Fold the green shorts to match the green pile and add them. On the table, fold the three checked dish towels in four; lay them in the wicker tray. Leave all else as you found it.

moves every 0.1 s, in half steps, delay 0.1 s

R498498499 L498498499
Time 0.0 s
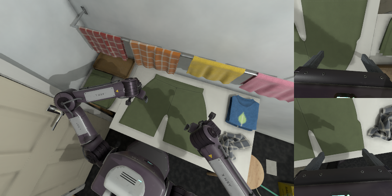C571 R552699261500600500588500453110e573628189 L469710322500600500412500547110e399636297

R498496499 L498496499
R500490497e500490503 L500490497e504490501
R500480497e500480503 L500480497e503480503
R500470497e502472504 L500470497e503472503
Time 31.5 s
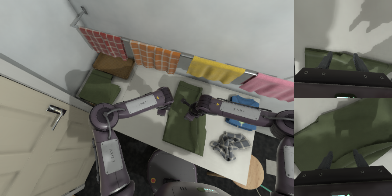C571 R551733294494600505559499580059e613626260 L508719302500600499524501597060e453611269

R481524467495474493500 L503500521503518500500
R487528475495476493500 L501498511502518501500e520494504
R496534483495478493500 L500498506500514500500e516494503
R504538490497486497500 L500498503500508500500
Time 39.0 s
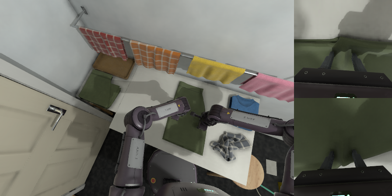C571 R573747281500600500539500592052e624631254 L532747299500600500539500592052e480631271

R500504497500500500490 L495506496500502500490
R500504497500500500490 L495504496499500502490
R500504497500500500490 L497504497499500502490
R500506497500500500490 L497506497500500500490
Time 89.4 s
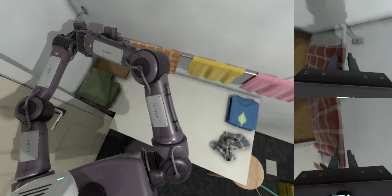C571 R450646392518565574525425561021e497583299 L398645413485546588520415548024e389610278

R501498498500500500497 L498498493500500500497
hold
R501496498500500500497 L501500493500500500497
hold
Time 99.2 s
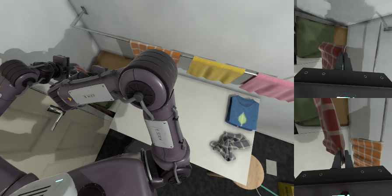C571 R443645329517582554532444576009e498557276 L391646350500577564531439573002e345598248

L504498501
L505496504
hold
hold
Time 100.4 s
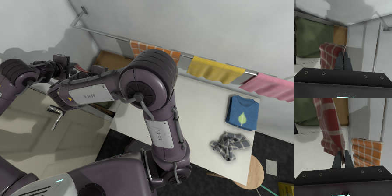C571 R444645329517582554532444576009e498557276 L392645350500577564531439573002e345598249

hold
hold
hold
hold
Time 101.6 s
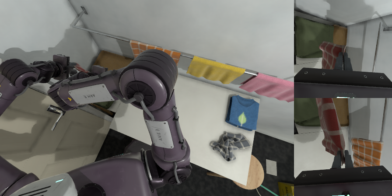C571 R444645329517582554532444576009e498557276 L392646350500577564531439573002e345598249

hold
hold
hold
hold
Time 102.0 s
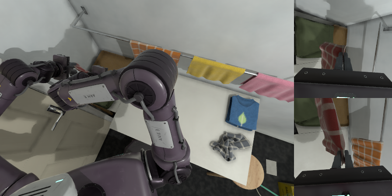C571 R444645329517582554532444576009e498557276 L392646350500577564531439573002e345598249

hold
hold
hold
hold
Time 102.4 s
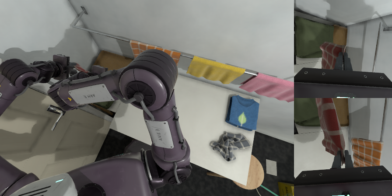C571 R444645329517582554532444576009e498557276 L392646350500577564531439573002e345598249

hold
hold
B500500498
B501501488
L504498498 B501501471
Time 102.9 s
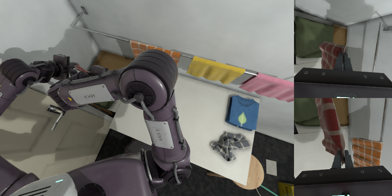C571 R444645329518582554532443576009e498557276 L392645351501577564532439573002e345598249

B502501455
B503502444
L508498499499500502500 B503502438
B503502437
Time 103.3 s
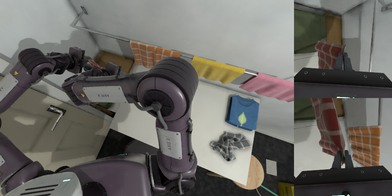C571 R462645331525582551543444570009e507557272 L414646360510577563542439568002e351598264

B502502444
B502502455
B501501471
B500500488
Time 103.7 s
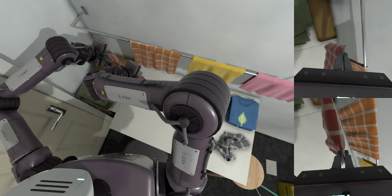C571 R482645330533582546554444563009e517557264 L439645366519577561552440560002e363598283

hold
hold
hold
hold
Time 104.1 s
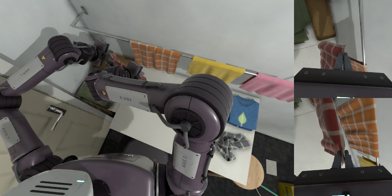C571 R482645329533582546554443562009e518557263 L440645366520577560553440560002e364598285

hold
hold
hold
L501498496
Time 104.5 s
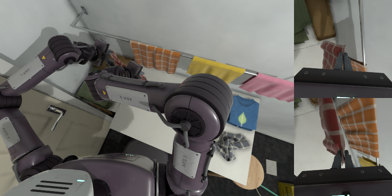C571 R482645329533582546554444562009e518557263 L440646366520577560553440560002e364598285

hold
R501494496
hold
R503498497
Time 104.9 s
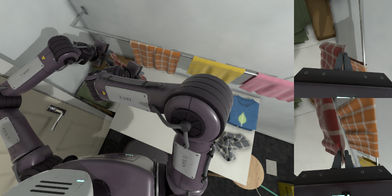C571 R482645329533582546554444562009e518557262 L440646366520577560553440560002e364598285

hold
hold
hold
L503498497
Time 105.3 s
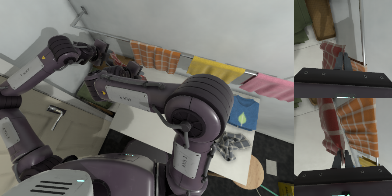C571 R482645329533582546554444562009e518557262 L440646366520577560553440560002e364598285

hold
hold
hold
hold
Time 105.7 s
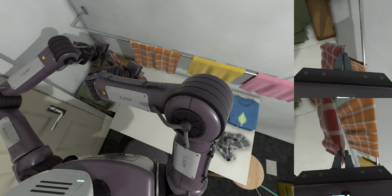C571 R482645329533582546554444562009e518557262 L440646366520577560553440560002e364598285

hold
hold
R510508501500498500500 L508508497498500499500
R517520504500496500500 L512520495498498499500
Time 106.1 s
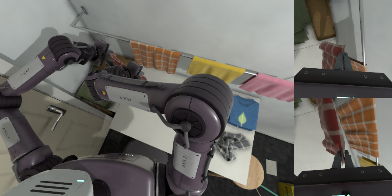C571 R482645329533582546554443562009e518557262 L440646366520577560553440560002e364598285

R524530505499494502500 L517530496496496499500
R530536508497492500500 L521536497494496498500
R532538509498492499500 L522536496495496496500
R530538508500492500500 L521536494497494497500
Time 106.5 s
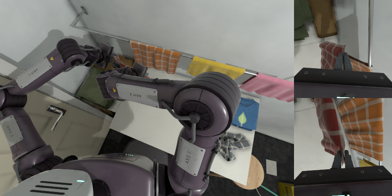C571 R488652331531583546551444566009e522559265 L444653366520579558550441563002e367600287

R529538507500494500500e518516516 L519536493497494497500
R529538507497494500500e515516516 L521538494495496496500
R530536508497492500500e518518516 L521538494494496498500
R530538508500492500500e521520516 L520538496494496498500
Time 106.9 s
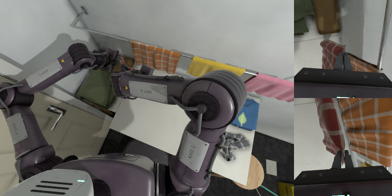C571 R494661334529584547547445569009e527562268 L448662365520580556546442567002e370604290

R530538508500492500500e528530522 L520536496495496496500
R529536509499492502500e537538527 L521536494495496496500
R529538509499492502500e539542526 L521536494494496498500
R530538508498492499500e540546524 L521538494494496498500
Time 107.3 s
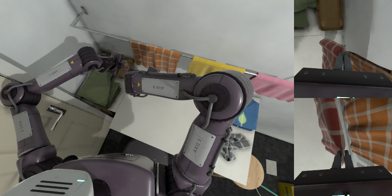C571 R501670336526584548543446572009e534568272 L453670365520582554542443571002e373607292

R530538508498494499500e541550523 L520538496495494496500
R529536509500494500500e542548518 L520536496495494496500
R527536508500492500500e541548514 L518536495497496497500
R529538507497492500500e540550511 L519536493497496497500
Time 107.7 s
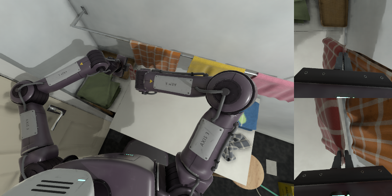C571 R507679339524584548539447575009e544577276 L457679365520584551538445575002e377611294

R529538507497492500500e542550507 L519538493494496498500
R527536508500492500500e536546505 L518536497494496498500
R522528506e526540504 L515528495497496497500
R513518503500496500500e516528503 L510518495497496497500
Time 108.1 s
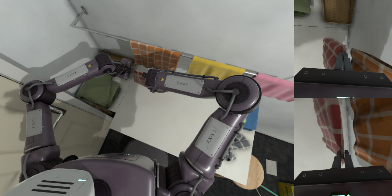C571 R514687341521585548534448578009e553587277 L461688364520585549534447578002e382615296

R504508498e507518504
R500500497e502510504
Re496504505 L497498497
hold
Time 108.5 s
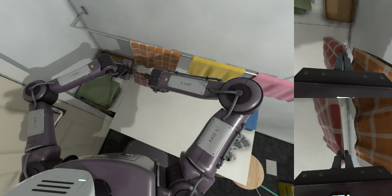C571 R515689342520585548533448578009e556591276 L463689364520585548533448579002e383617297

hold
hold
L497498497
L496498499
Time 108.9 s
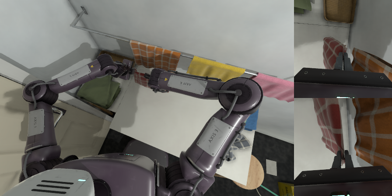C571 R515689342520585548533448578009e556591276 L462689364520585548533448579002e383617297

hold
hold
hold
hold
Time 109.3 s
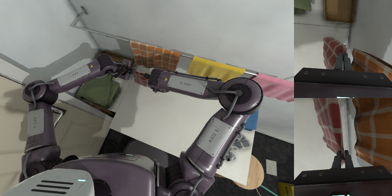C571 R515689342520585548533448578009e556591276 L462689364520585548533448579002e383617296

hold
hold
hold
hold
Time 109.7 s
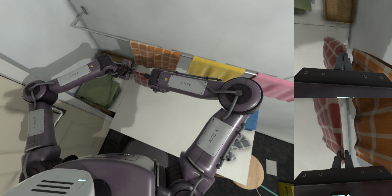C571 R515689342520585548533448578009e556591276 L462689364520585548533448579002e383617296

hold
hold
hold
hold
R498512496e501522508 L498512496
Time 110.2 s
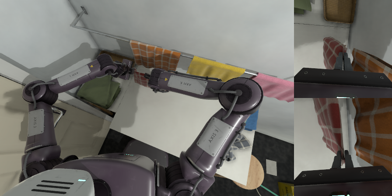C571 R515689342520585548533448578009e556591276 L462689364520585548533448579002e383617296

R498526493e506538511 L497526492
R496534489 L495536488
R493538483 L492538482
R487534473499500502500 L488534471
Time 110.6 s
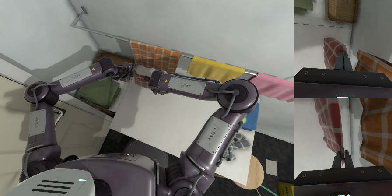C571 R514695340520585548533448579009e557596278 L461696363520585548533448579002e382619296

R483528461 L483530461499500502500
R482526457497500500500 L482528457497500500500
R483526459 L483526459497500500500e484504494
R483526459 L482526460e485506492
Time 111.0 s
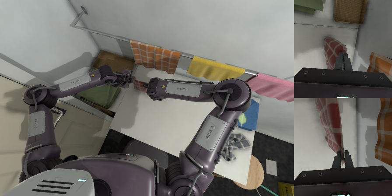C571 R511702333520586547534449579009e556600280 L458703355520586547533449579002e378623295

R485526460497500500500 L483524461499500502500
R485526460 L483526459497500500500
R483528461499500502500 L485526460497500500500
R483528461499500502500 L483530461
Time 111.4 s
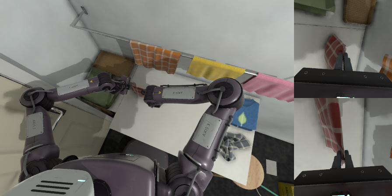C571 R507708324519587546534450580009e553603282 L454709346519587546533450580002e373624293

R483530461e480518514 L485530463499500502500
R485530463497500500500e476520516 L486530464
R486532464 L486532464497500500500
R486532464499500502500e492538509 L485532463
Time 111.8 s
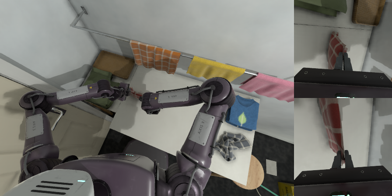C571 R504714317519587545534452581009e549607285 L452715339519587545534451580002e370628290

R486532464e498546506 L486532464499500502500
R488532463499500502500e493540508 L486532464499500502500
R486532464 L486532464
R486532464 L486534464497500500500
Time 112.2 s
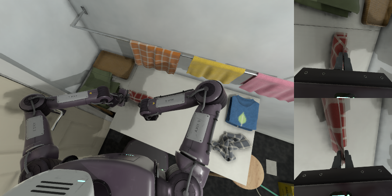C571 R501723309518588544535453581009e547616287 L448723331518588544534453581002e367631288

R486532464497500500500 L485532466e495510493
R486532464 L486532464
R486532464 L486530464499500502500
R486532464499500502500 L486530464
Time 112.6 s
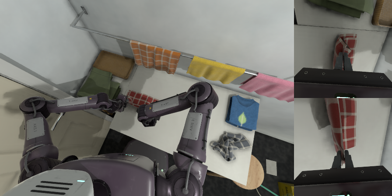C571 R497730301518589542535454582009e543622289 L445731323518589543534454582002e364634286

R486530464 L485532463497500500500
R486530464 L486532464
R485532463497500500500 L486530464499500502500
R485532463 L486530464
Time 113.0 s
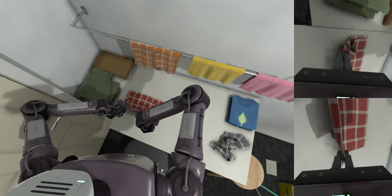C571 R494738294517589542535455582009e538630290 L442738316517589541534455583002e362637284

R488530465 L486530464
R491522471 L490524472497502500500e498506496
R494514479499500502500 L494516479e502500501
R498508490
